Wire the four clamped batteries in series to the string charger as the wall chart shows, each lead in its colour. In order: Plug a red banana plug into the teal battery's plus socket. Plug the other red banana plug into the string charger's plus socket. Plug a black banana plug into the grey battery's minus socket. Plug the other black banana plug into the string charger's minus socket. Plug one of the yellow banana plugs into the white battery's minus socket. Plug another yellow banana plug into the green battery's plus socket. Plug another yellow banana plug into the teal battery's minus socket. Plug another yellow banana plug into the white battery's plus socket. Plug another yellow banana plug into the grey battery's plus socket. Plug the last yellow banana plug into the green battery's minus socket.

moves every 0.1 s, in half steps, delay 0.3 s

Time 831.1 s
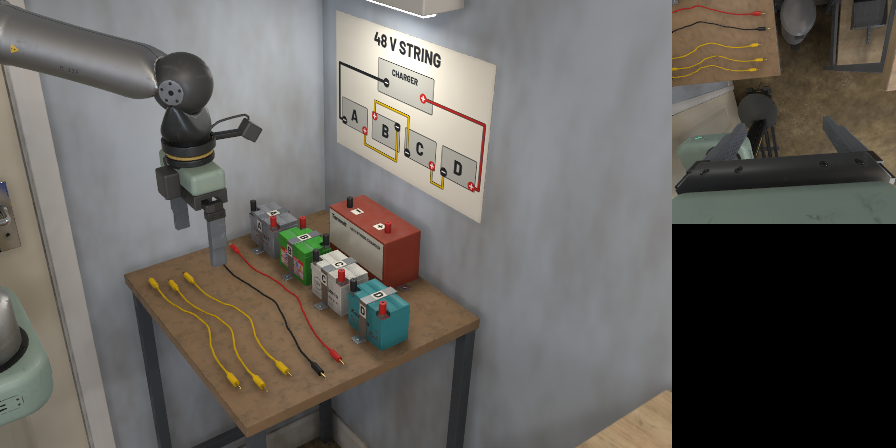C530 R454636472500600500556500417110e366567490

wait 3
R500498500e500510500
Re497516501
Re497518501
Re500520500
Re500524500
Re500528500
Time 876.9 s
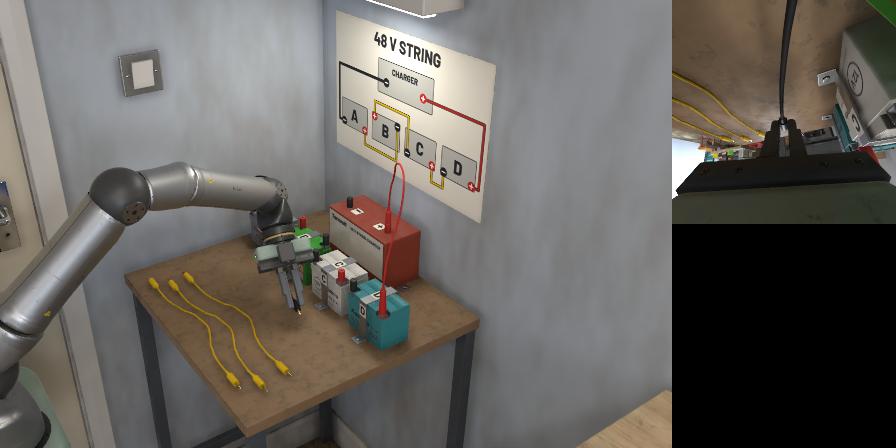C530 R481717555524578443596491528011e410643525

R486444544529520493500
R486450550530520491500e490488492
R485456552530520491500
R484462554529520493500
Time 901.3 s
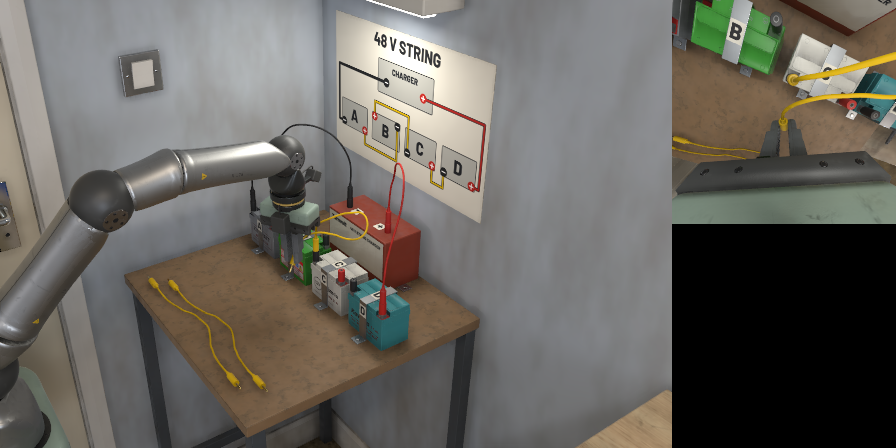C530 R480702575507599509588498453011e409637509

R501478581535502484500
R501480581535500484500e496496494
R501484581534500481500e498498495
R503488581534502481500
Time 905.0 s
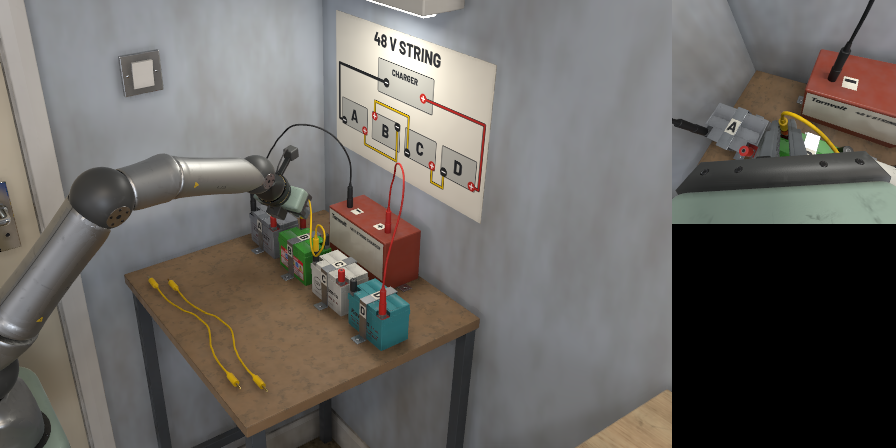C530 R482703617535571561587500450011e409638512

R500496500501500498513
hold
hold
hold
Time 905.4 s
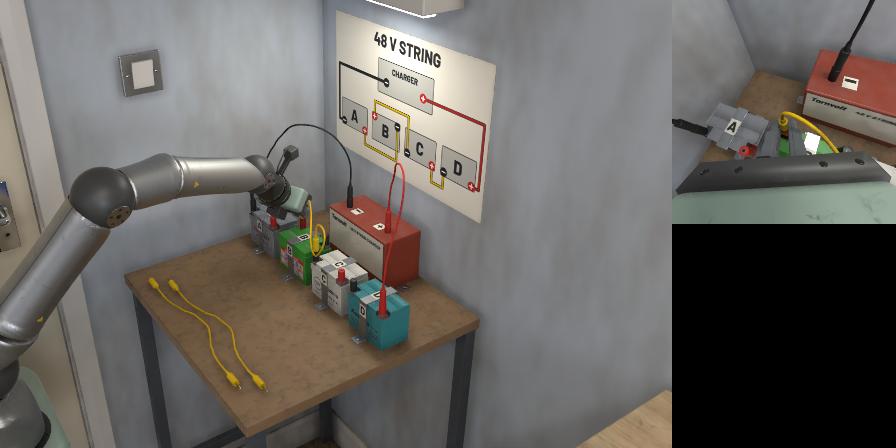C530 R482703618535571561587500450011e409638512

R497500492497500501500
R485492472494498500500
R479486452487492499500
R478488439478488500500
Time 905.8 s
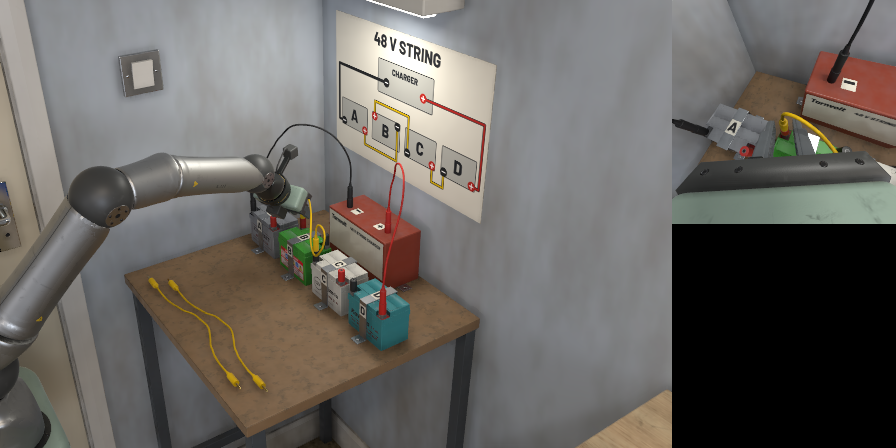C530 R482702617535571561587500450024e408637512

R480496433470484499500
R481500430466482499500
R486504429466482499500
R488506430466482499500
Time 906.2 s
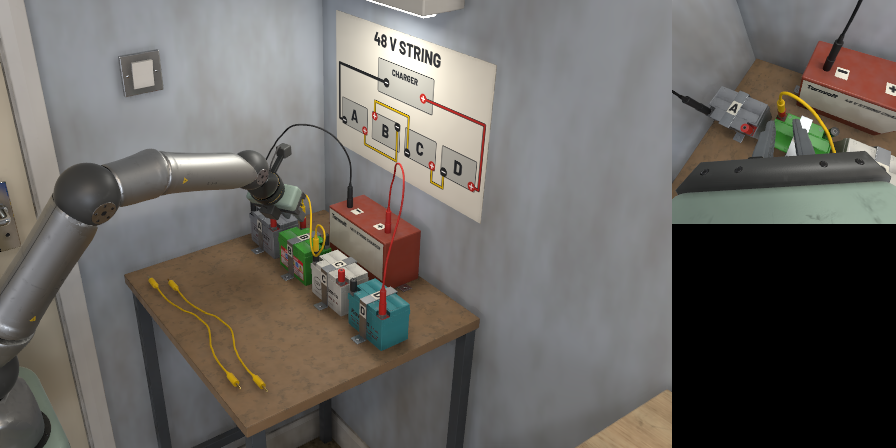C530 R478700608533576555589495455024e404633507

R489508428466482499500
R491510427466482499500
R492510430466482499505
R491512432468484500500
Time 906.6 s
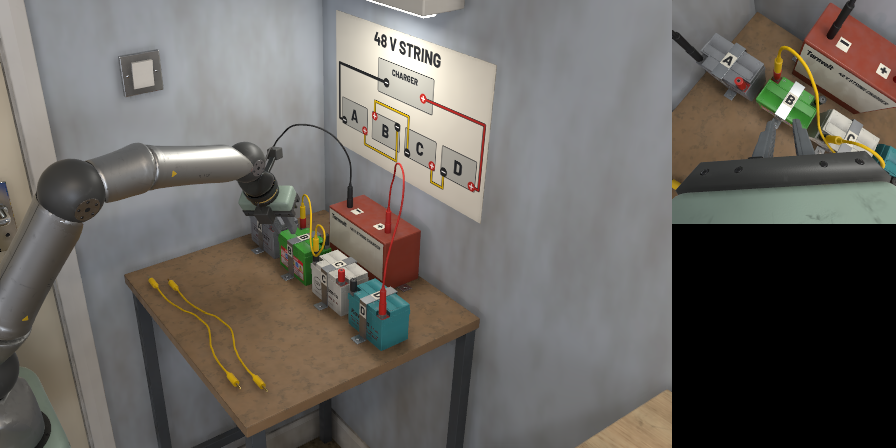C530 R474700593527588539594484470024e400630503

R492512430468484500506e491494490
R493510428467482497500
R492510430467482497505
R491510432466484499500
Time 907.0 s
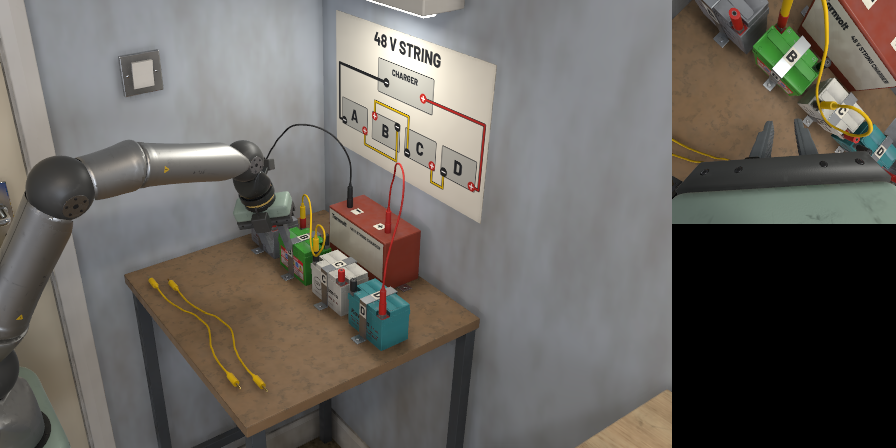C530 R472703577524595519597478488029e397628502

R492510430466484499505
R492510432468482498500
R491510432468482498505
R492510430466484499500
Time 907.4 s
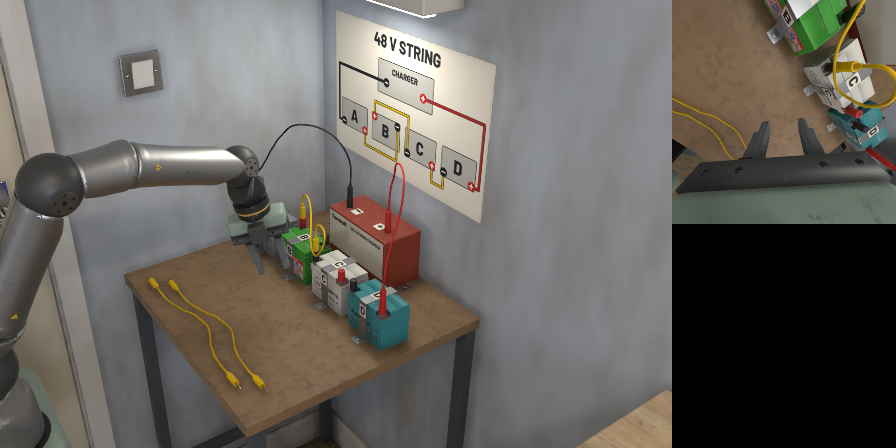C530 R470705559524597494597476510045e393626500

R491510432466484499505
R492510432466482499500
R491508432467482497505
R492510432468484498500
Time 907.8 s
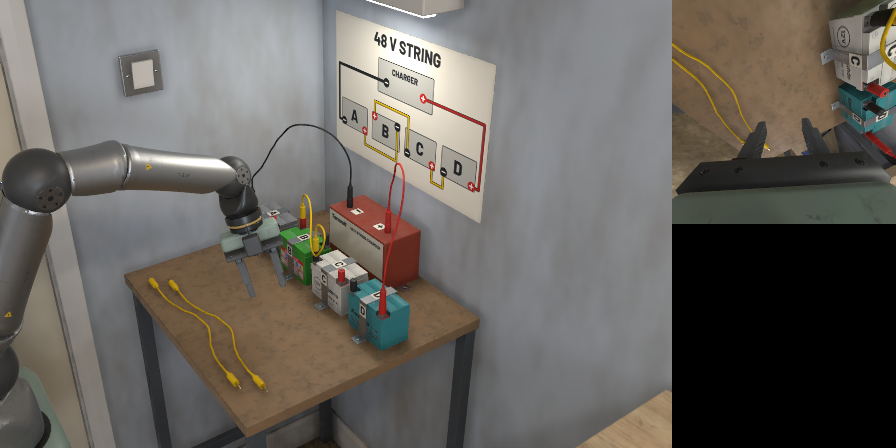C530 R468707545527593477594479527050e390624500

R491510432468484498506
R493510432466482499500
R492508436468484498500
R491508442475488498500
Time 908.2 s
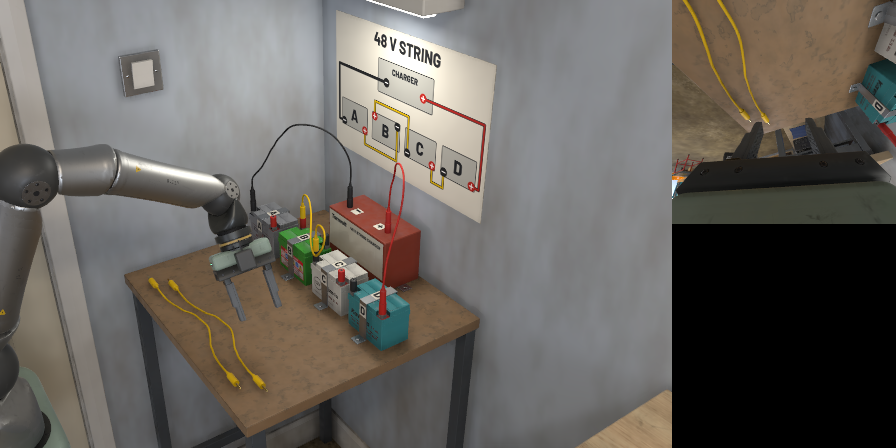C530 R466710528533583456588488545066e384622500

R495506455483490499500
R498504480
hold
R500500500
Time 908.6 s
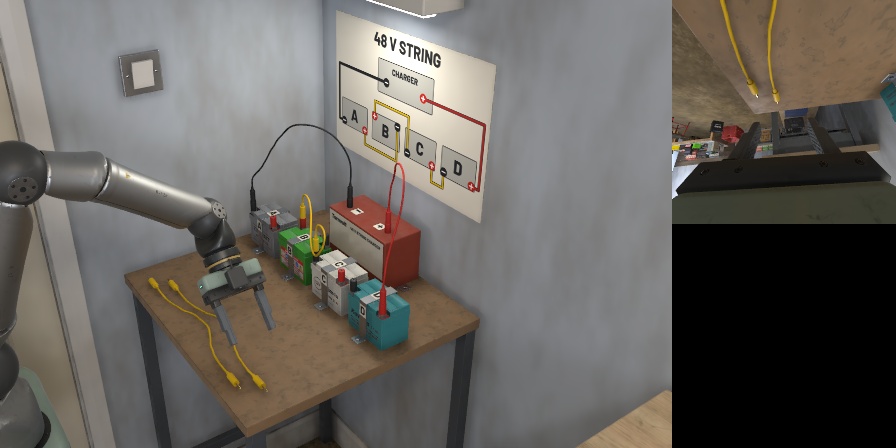C530 R464712514540572443582499557066e381621499

hold
R502506496500500500482
R506520492
R511536485498502499469e532512491
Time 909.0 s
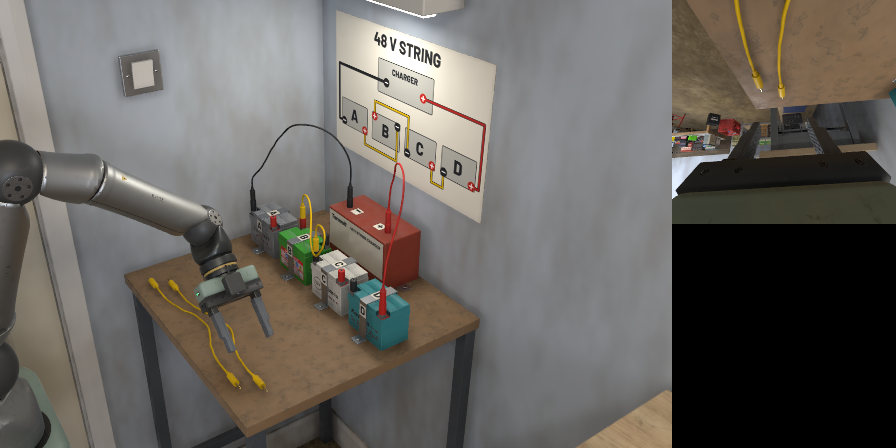C530 R464712513541571443582500558066e380621499

R514550482
R512556481
R507552488
R506544492
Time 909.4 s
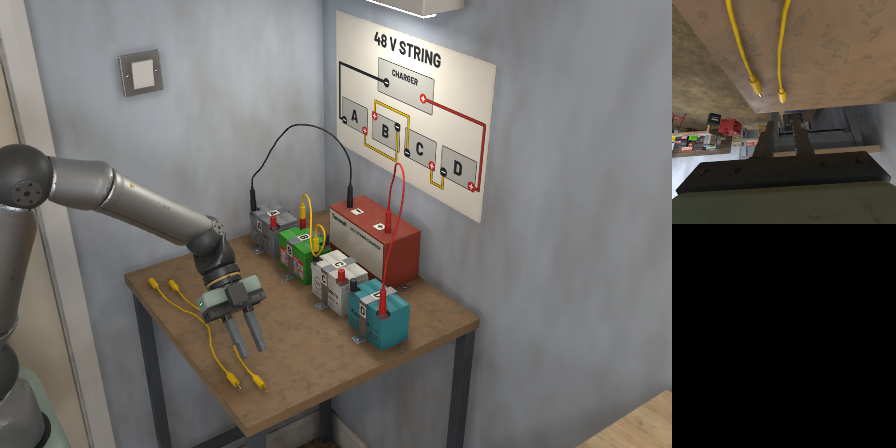C530 R465718510540571442582500557024e384622498

R503534497
R500522500
R500510500
hold
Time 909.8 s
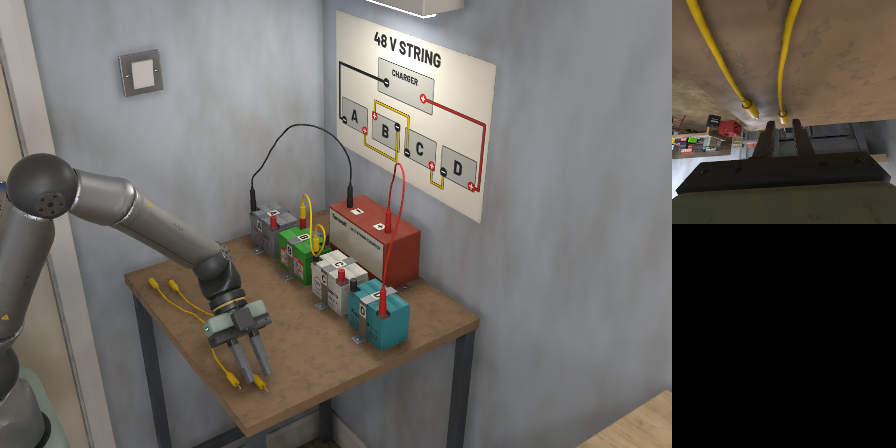C530 R467729507540570442582500557024e392626498

hold
R500502500502500501476
hold
R500502500500500500500
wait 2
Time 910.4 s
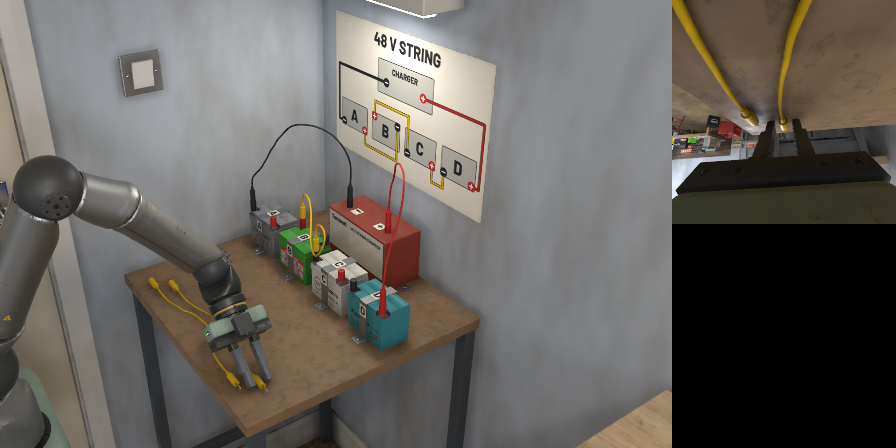C530 R467730508540571442582500557024e394627498

hold
R504482502507504499500
R508462506514510497500
R512454514521518496500
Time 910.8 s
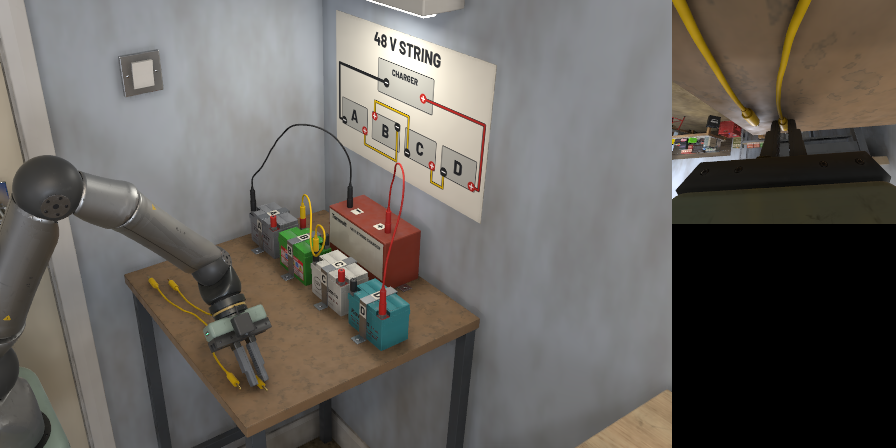C530 R467730508540570442582500557011e394627498

R517462522526522494500
R522466526527522492500
R523470529529522493500
R525472530529524493500
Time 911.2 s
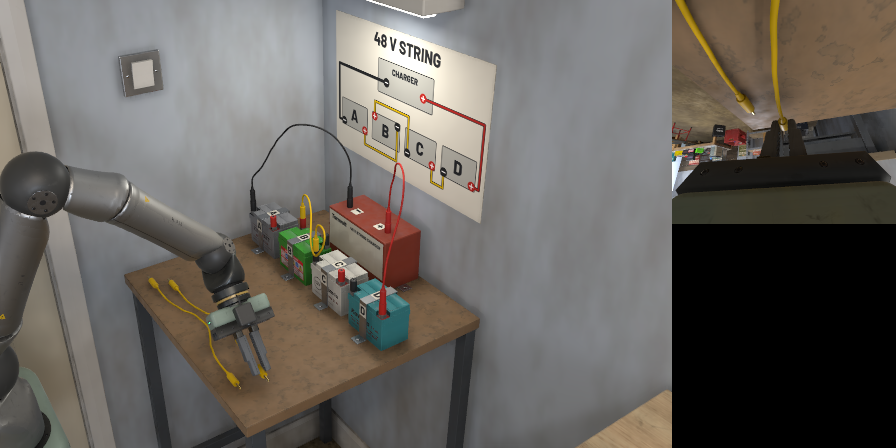C530 R469724509537575446586493550011e390624497

R525474530529524493500
R526476530529522493500
R526476530530522491500
R526478530530524491500
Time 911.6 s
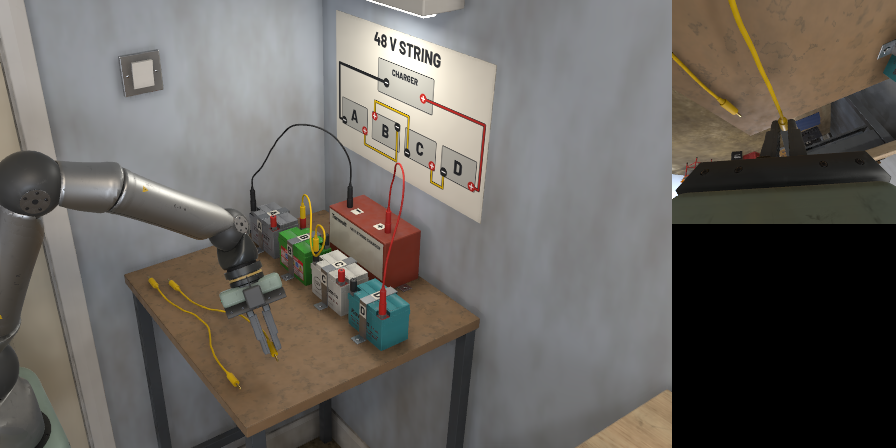C530 R474717515534584457593478530011e388624496

R525480530529524493500
R526480530529522493500
R526480530529522493500e509504489
R525480530529524493500
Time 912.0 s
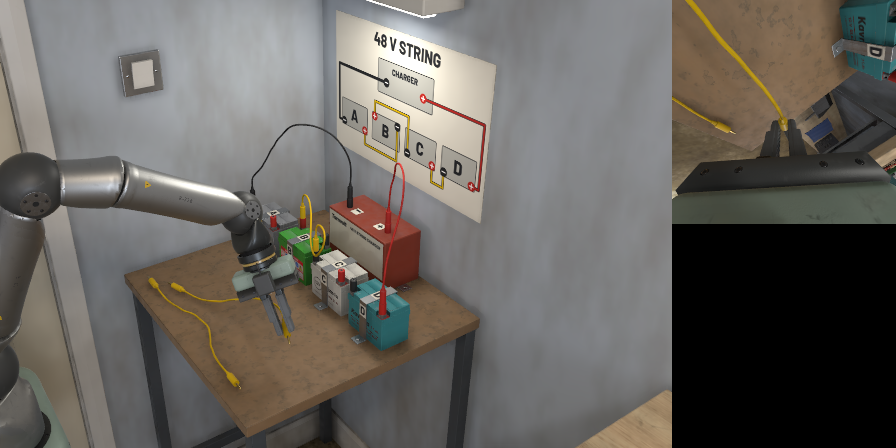C530 R480711522533590471594467507011e389624495

R525482528530524491500
R525482530530522491500
R525482528531522493500
R525480528531522493500
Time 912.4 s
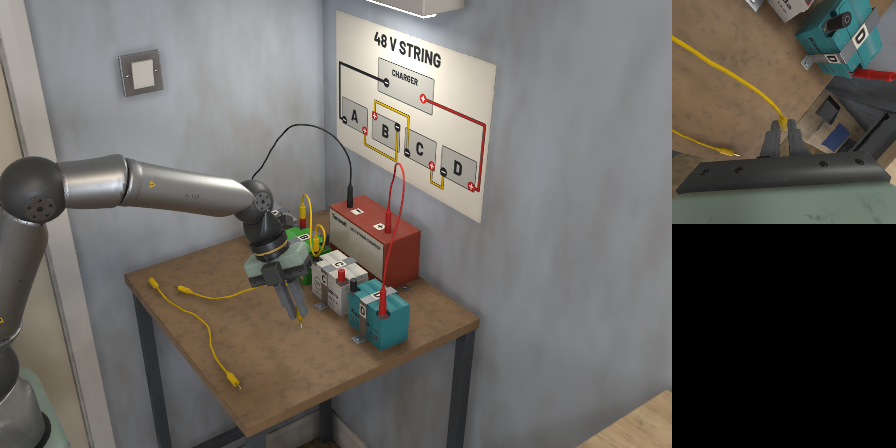C530 R485707529534593485591463482011e391625493

R523482527529522493500
R523482527530524491500
R525482528530524491500
R523482527529522493500
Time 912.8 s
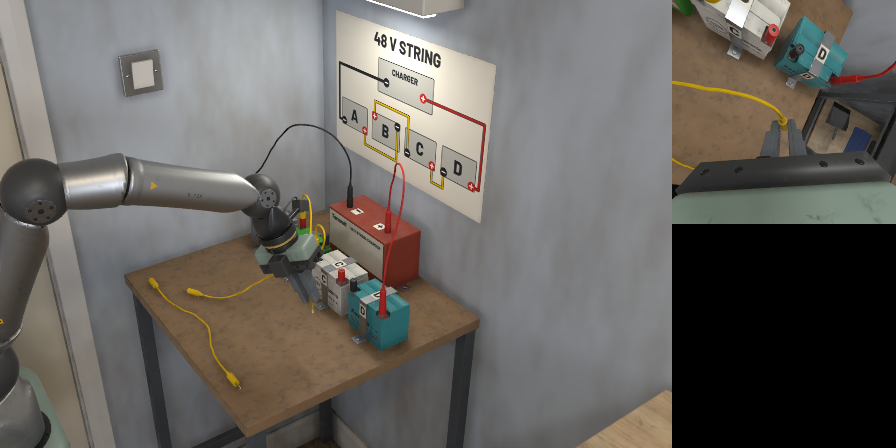C530 R491703535539592500583465458011e392625492

R523484527529522493500
R524486525529524493500
R524486525529524493500
R524488525530522491500
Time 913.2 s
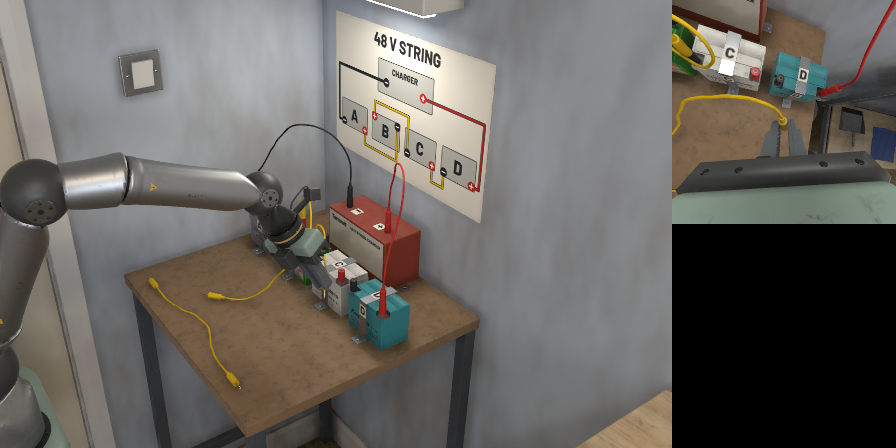C530 R497698542547587514570473434011e392626492

R524490525530522491500
R526494526529524493500
R525498528529522493500
R525506523523518492500
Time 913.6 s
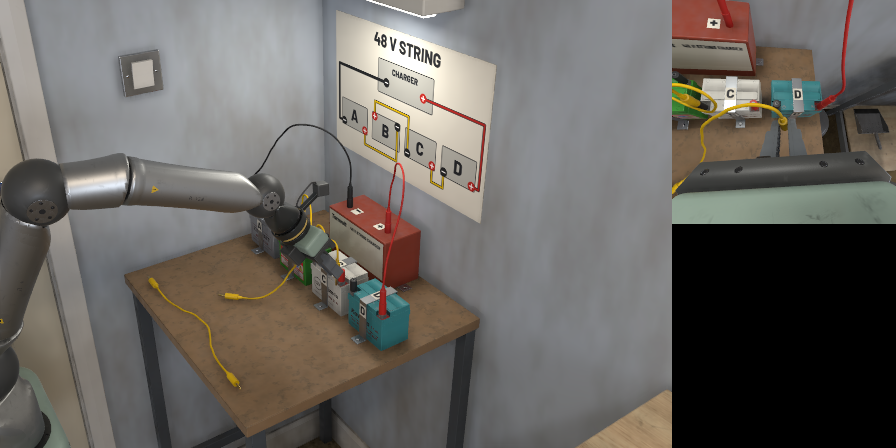C530 R503695548556579524555486417011e392626493

R523510518515514495500
R514508514510506498500
hold
R501500498500500500500
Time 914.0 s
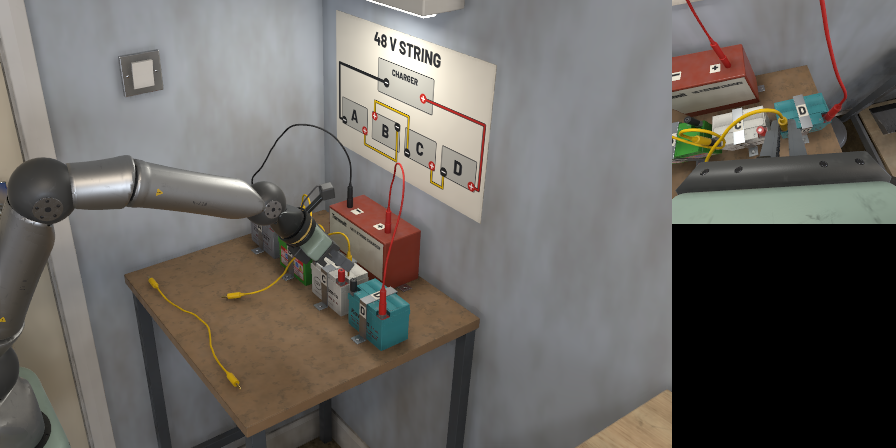C530 R508695552564571529542499409011e394626496

hold
hold
R498502499
R498506499
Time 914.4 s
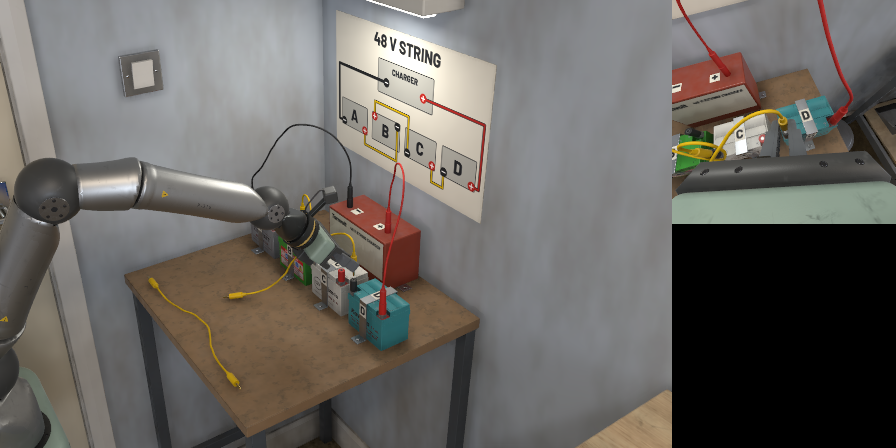C530 R510696554565570530539503408011e395627497

R500508500503502499500
R500510500
R500510500500500500500
R500510500
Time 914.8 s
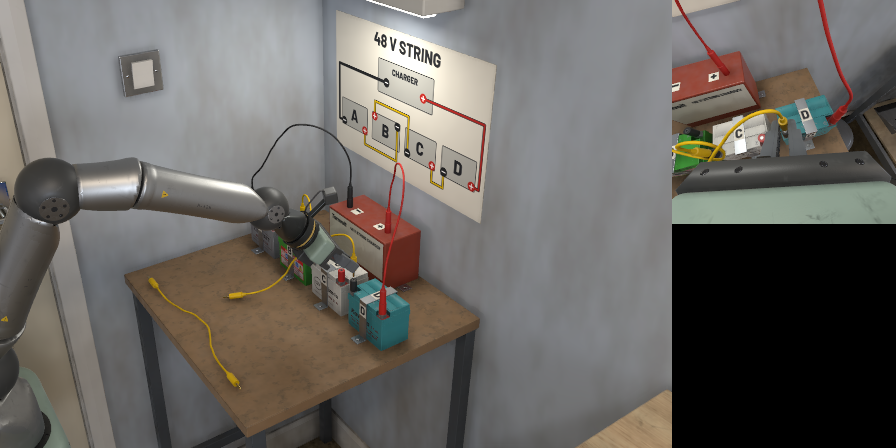C530 R510697554565570530539503408011e395627497

R500510500
R500512500
R500512500
R500514500499500502500
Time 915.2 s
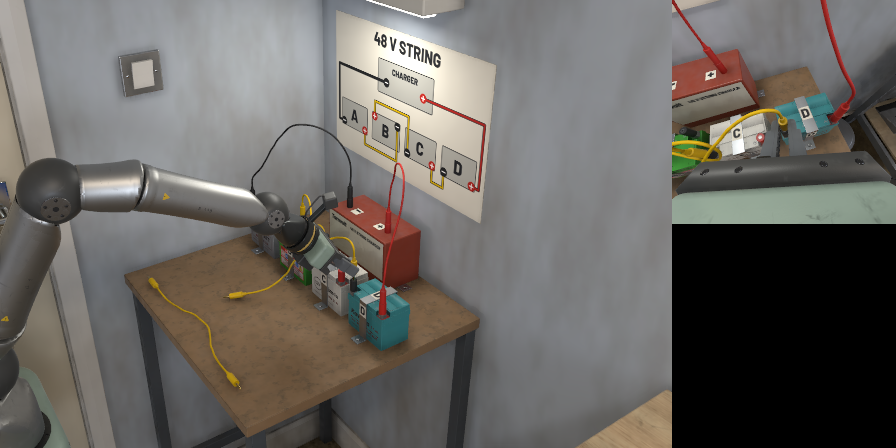C530 R510699554566569530539503408011e396627497

R500518500498500504500
R500516500
R500518500498500504500
R500522500
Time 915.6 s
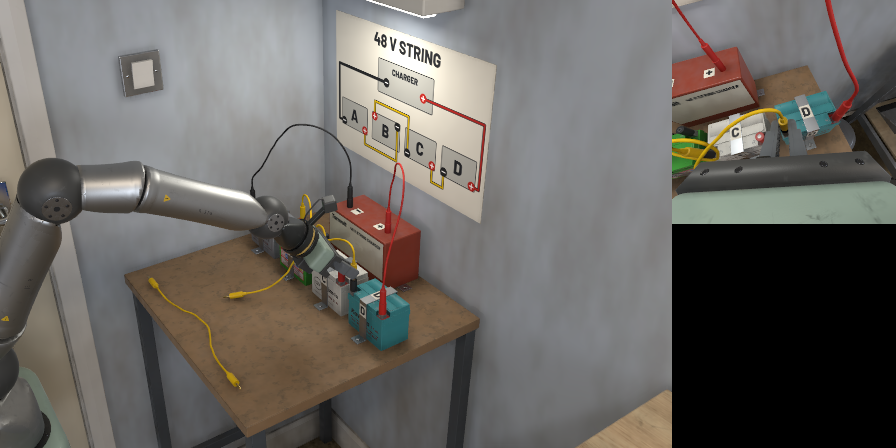C530 R510701554566569530539504408011e396628498

R500526500498500506500
R500530500
R500524500
hold
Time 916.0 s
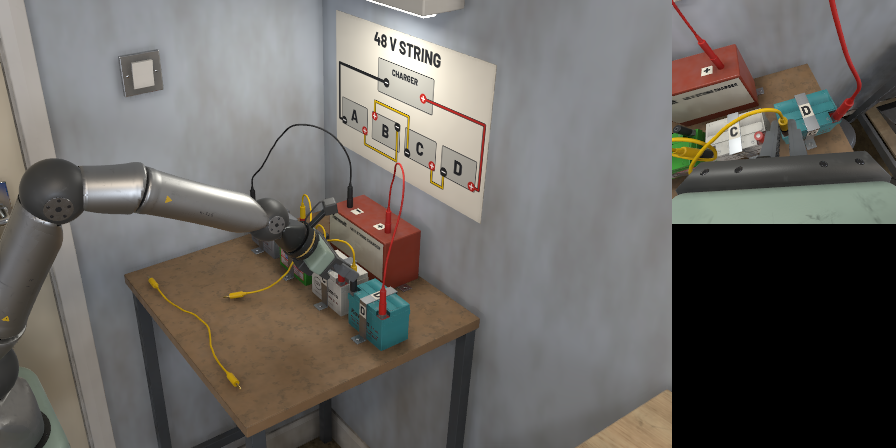C530 R510702554566569530539503408011e397628498

R500522500
R500518500
R500512500498500504500
R500508500
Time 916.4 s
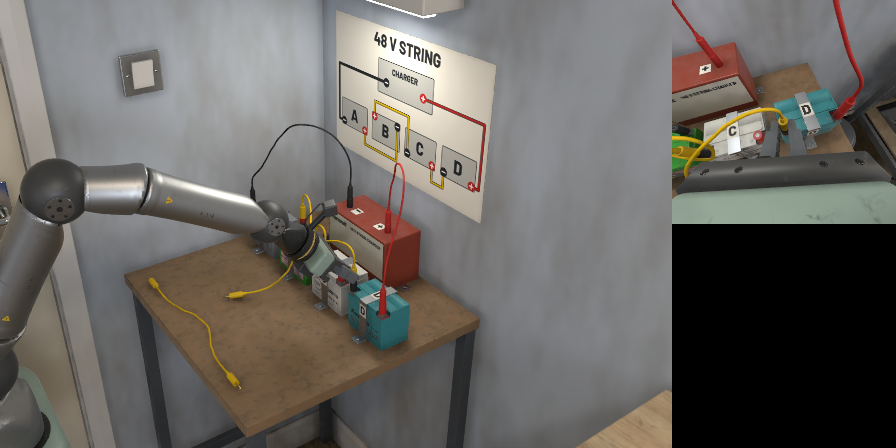C530 R510703554566569530539503408011e397628498

R500502500499500502500
R500498500
R500498500502500501500
hold
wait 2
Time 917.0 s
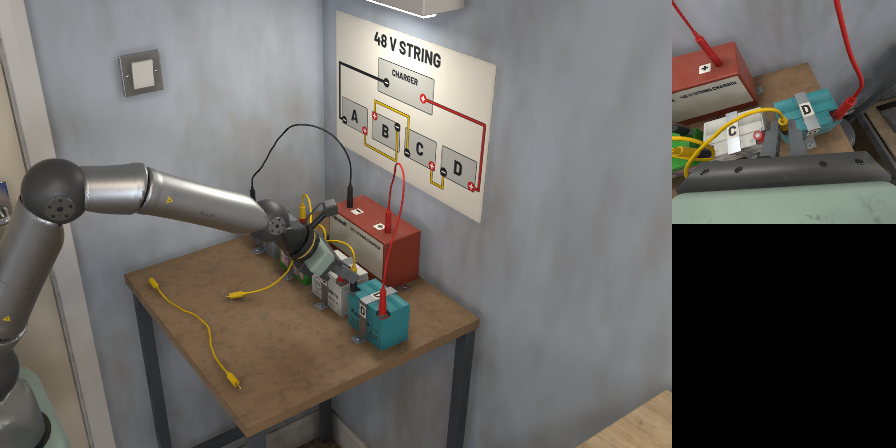C530 R510703554565570529539503408011e397628498

hold
hold
R498498499500500500513
hold
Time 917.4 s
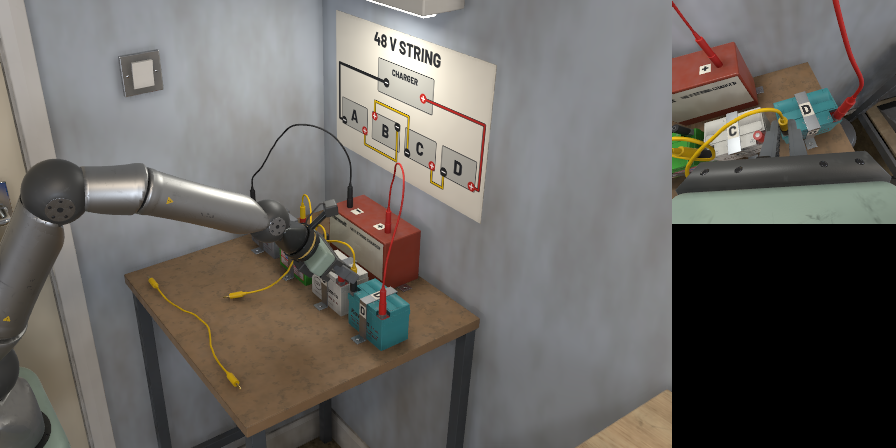C530 R510703554565570530539504408011e397628498

hold
R500500500
R493498497499502502500
R474492489500502506500
R458488487498504514500
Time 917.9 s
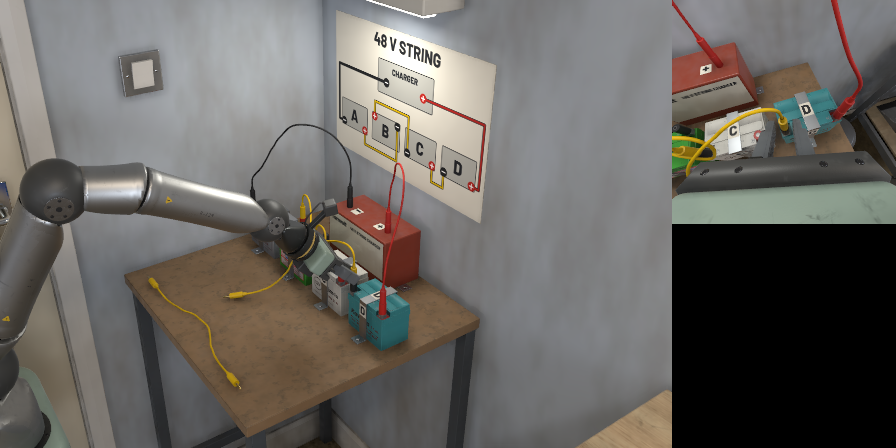C530 R510703554565570530539503408024e397628498

R452492491498510525500
R453498504497512533500e494496498
R453502509496512535500e506502502
R454506511496512535500
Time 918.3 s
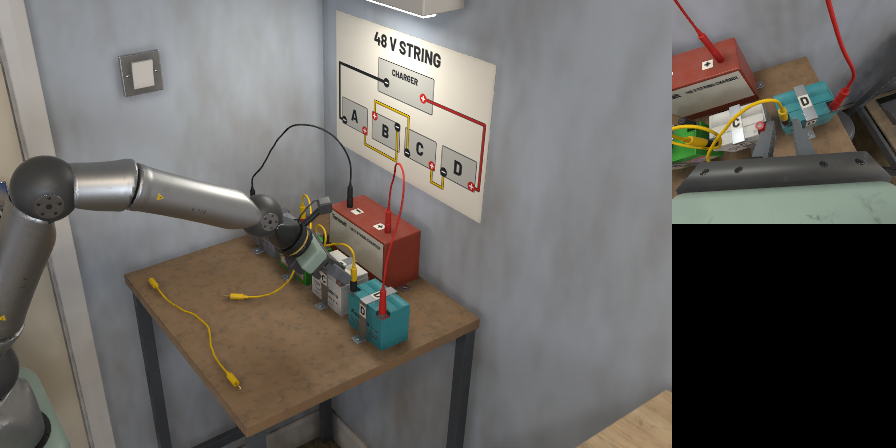C530 R504701552562573528536505407024e393626497

R454508518496512535500
R456510518496512535505
R457510521496512535500
R458512524497512533506
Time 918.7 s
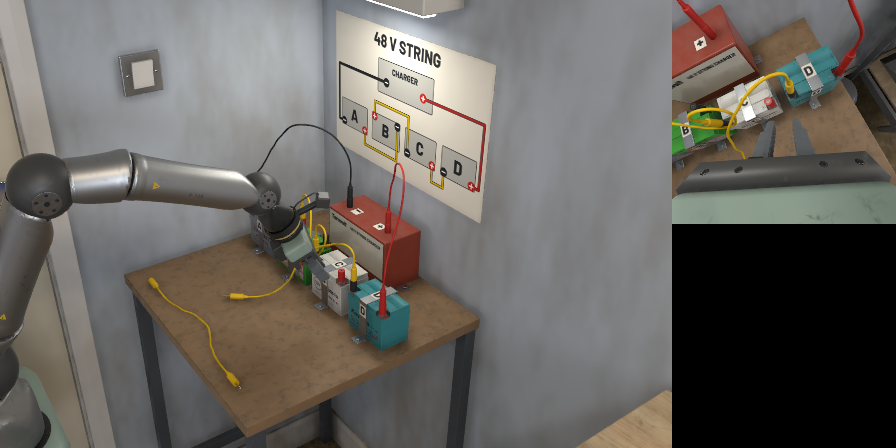C530 R492701554541589521524512404024e393626499

R460512524497512533500
R460512524496510535505
R461512525496510535500
R461512525497512533506
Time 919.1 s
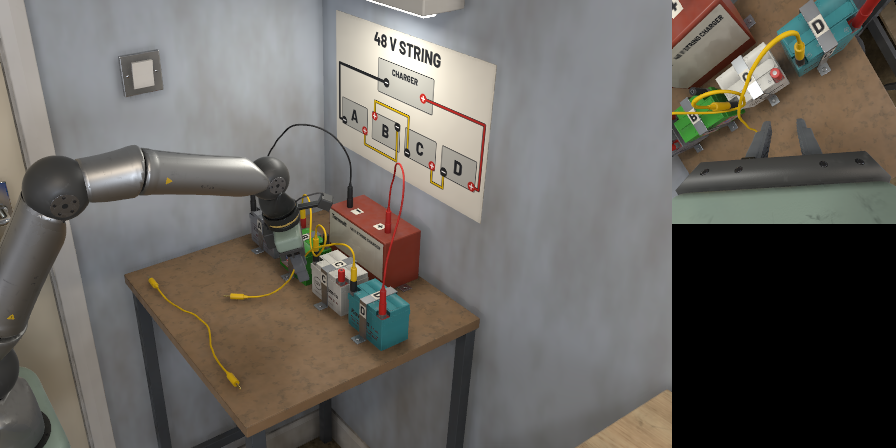C530 R484703559521596516513514402036e397628501

R460512524497512533500
R460514524496512535506
R461514525496512535500
R461512525497512533506
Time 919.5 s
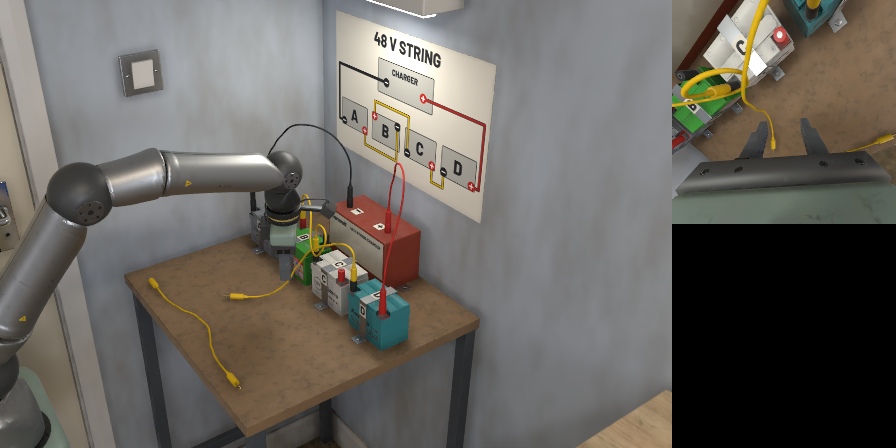C530 R475706564496599513500514401047e404633505

R461510525497512533500
R461512525496512535506
R461514525496512535500
R461512525498510532500e527530507
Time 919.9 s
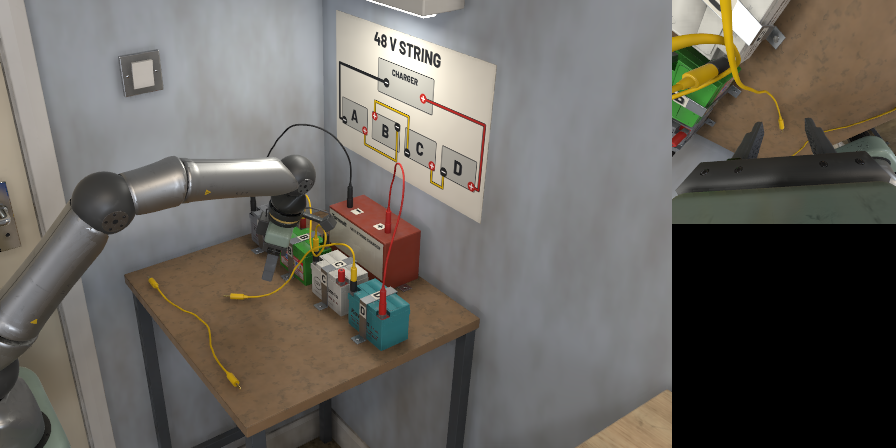C530 R466708570471595513488509401059e411639509

R464510524499510528500
R473508517498508521500
R485504509
hold
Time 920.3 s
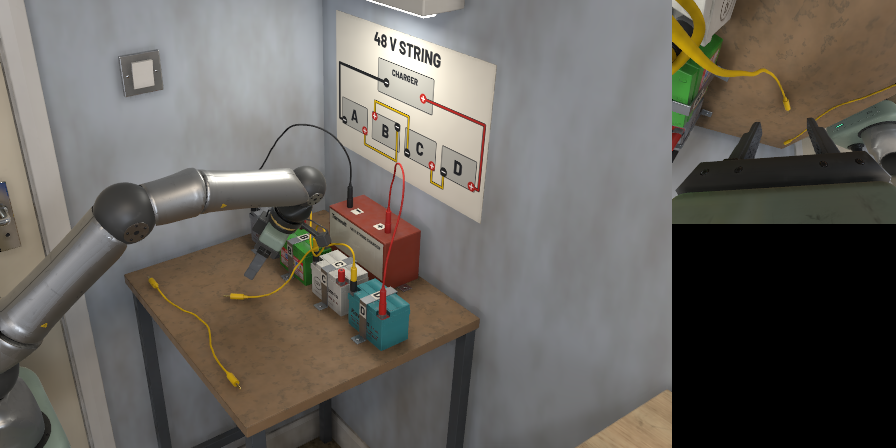C530 R457711576447584515476502403065e419647512

hold
hold
R490516498502496505484
R480532496502494510460
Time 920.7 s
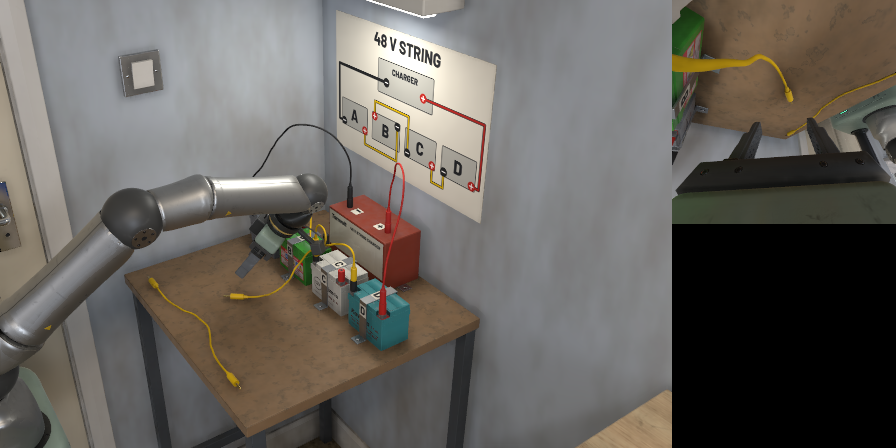C530 R454712578442580515474499403065e419648513

R476546495504492512500
R474552494505488515500
R480554496503490514500
R486548497501494509500
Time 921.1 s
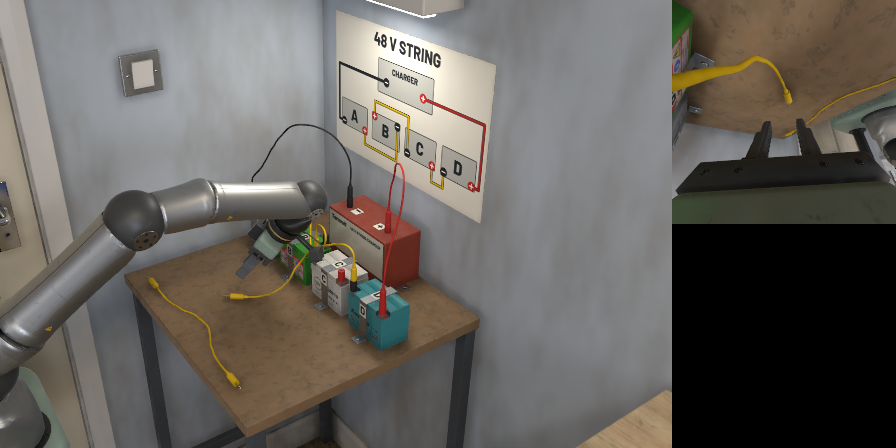C530 R452716578439578515476500403024e420649513

R493536497500496504500
R496526498
R500514500
hold
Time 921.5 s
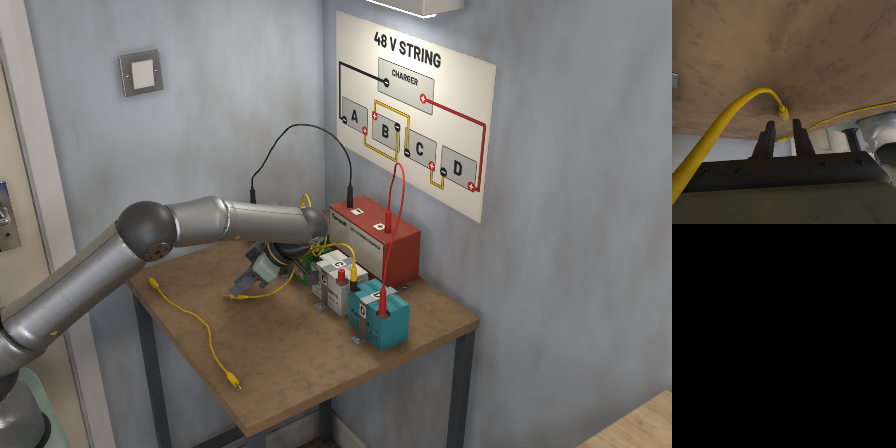C530 R447727577431571512483500401025e425654513

hold
R500502500500500500476
hold
hold
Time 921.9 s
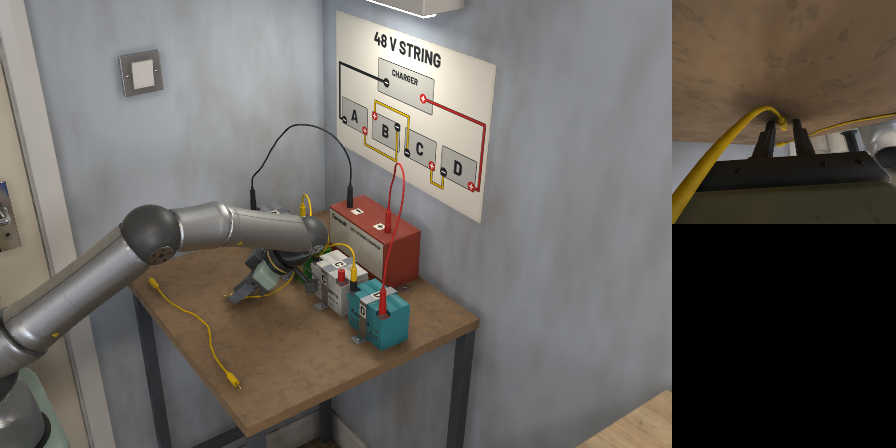C530 R447730577430570511484500401025e426656513

hold
hold
hold
R504480502501500492500
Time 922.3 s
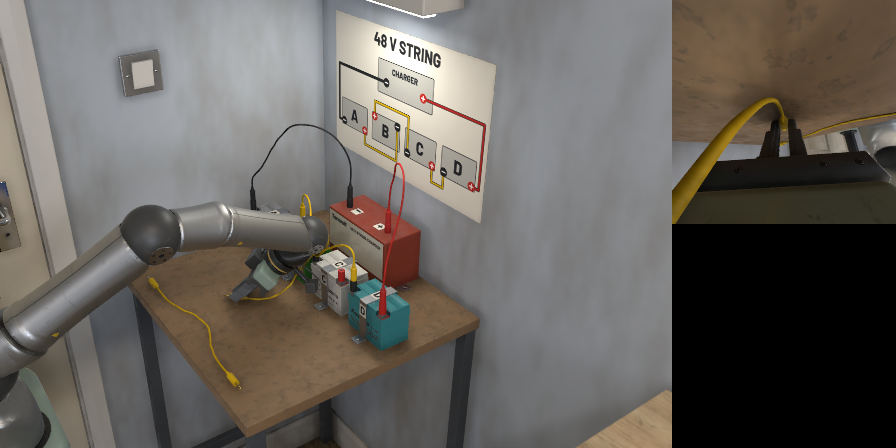C530 R447730576430570511484500401011e426656513

R511456500501498483500
R521446496501496472500
R534452492499494465500
R541454491500492463500
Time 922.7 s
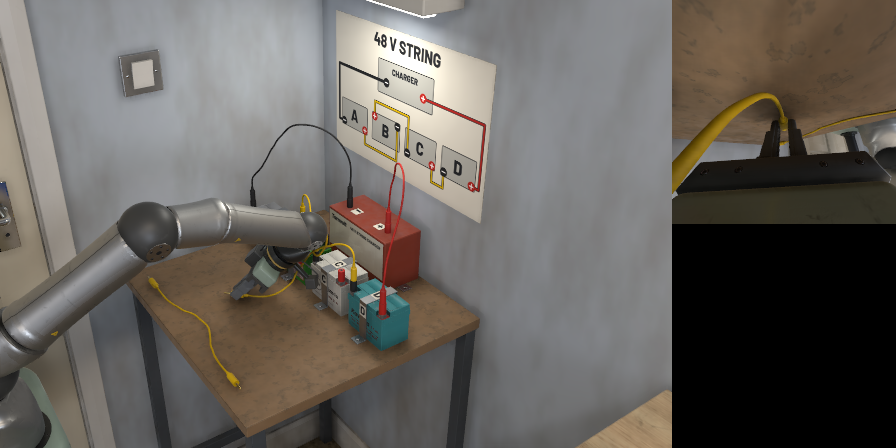C530 R447727577433573511484501401011e424654513

R545460490500492463500
R548466489500494463500
R548468489501494461500e472472489
R548470488501492461500e472472489
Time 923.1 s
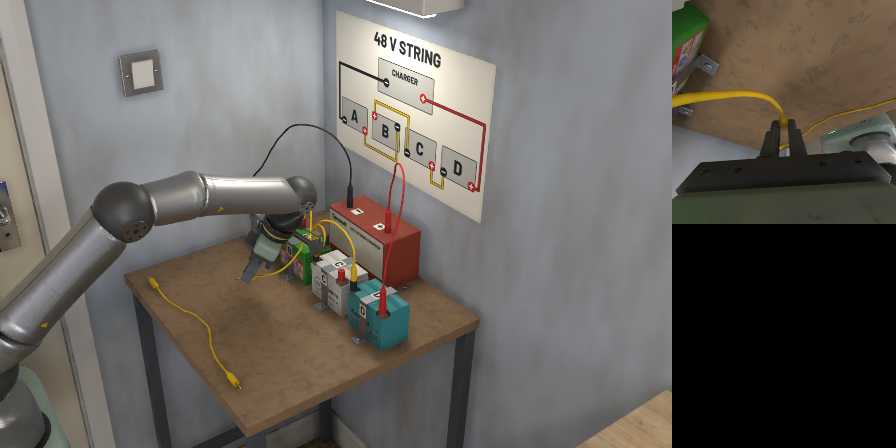C530 R455716575454588508490504401011e416645513

R548472488500492463500
R546474489500494463500
R547474487501494461500
R547472487501492461500
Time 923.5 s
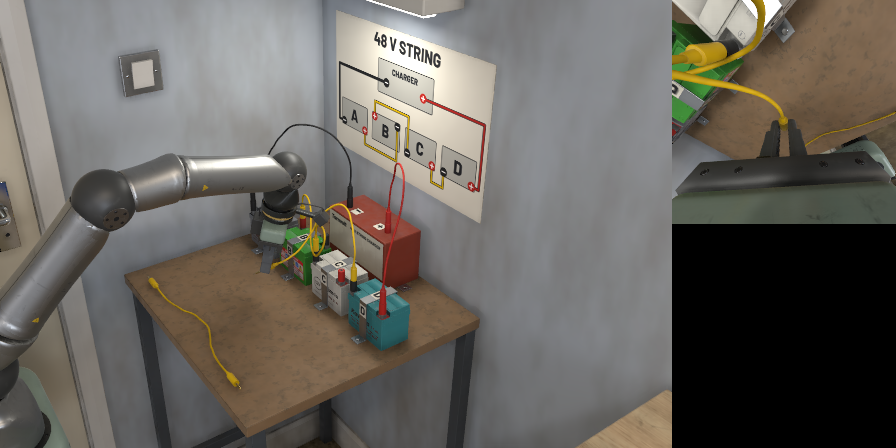C530 R466709572480598507497506400011e410638511

R548474489500492463500
R546476489500494463500
R546476489501494461500
R547476487501492461500
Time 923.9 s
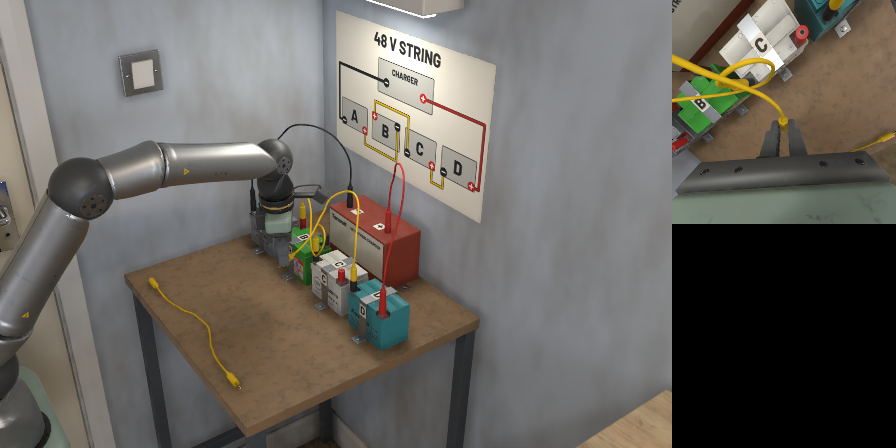C530 R476703569509599506505506400011e402633509

R547478487501492461500
R547482487501494461500
R545484490500494463500
R548488489500494463500
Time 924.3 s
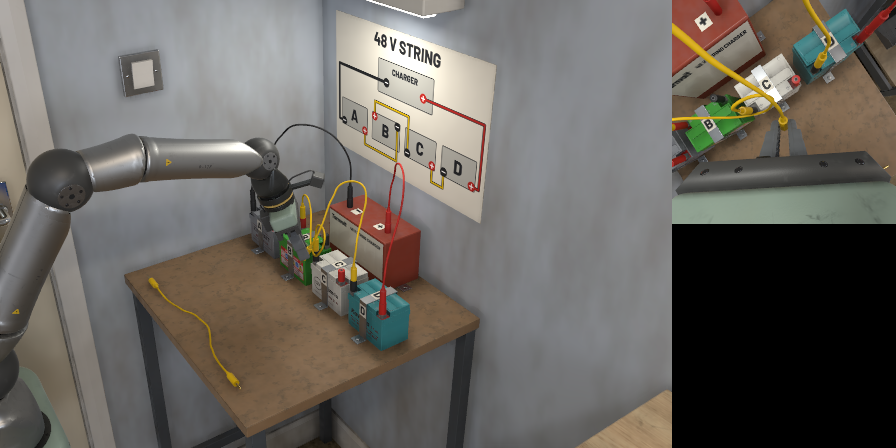C530 R488698566540591508512503401011e394627507

R548492489502494464500
R542504492501494470500
R536512496500496478500
R522510498501498487500
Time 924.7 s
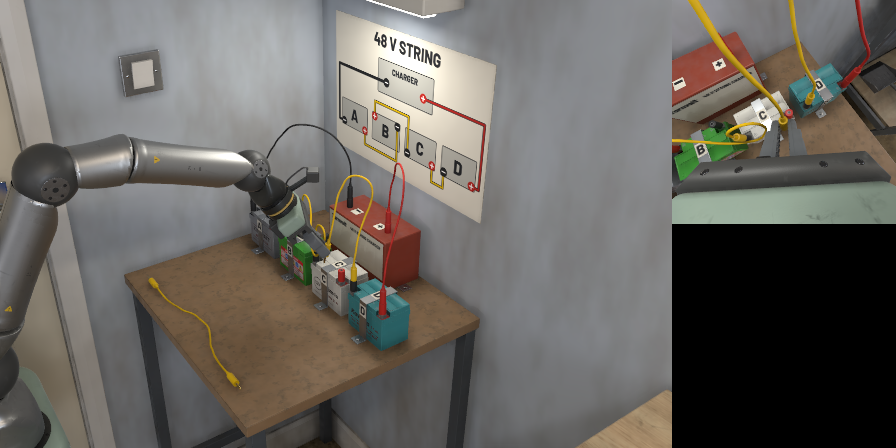C530 R498695564561578510517499401011e390626507

hold
hold
hold
hold
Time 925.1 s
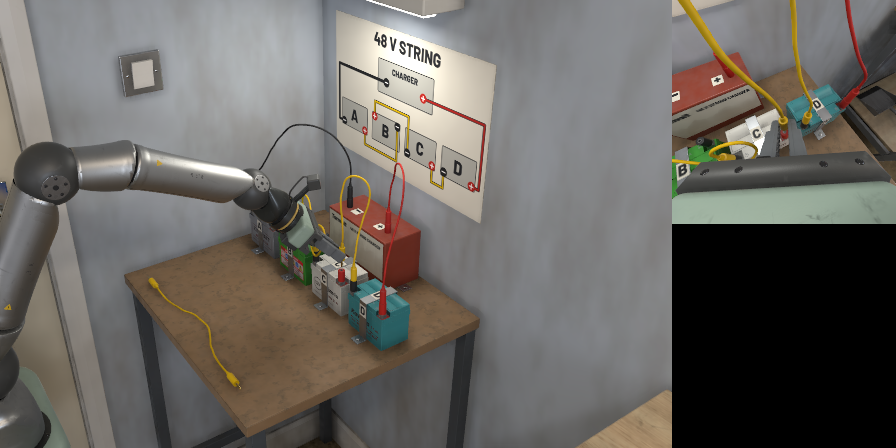C530 R504697563571569512519497402011e390626509

R500502500
R499506502503502499500
R497510501503502497500
R498510499503502497500
R500508500
R502510501
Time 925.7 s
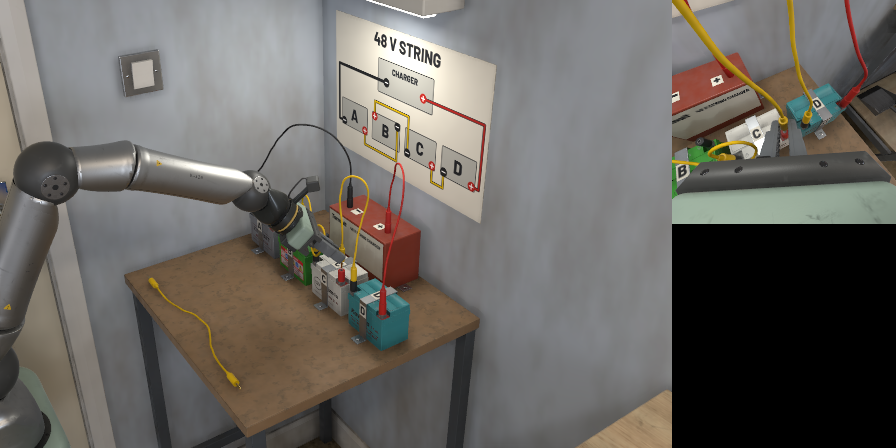C530 R504698563572568513518499402011e390626510

R500512500
R500512500
R500512500
R500516500499500502500
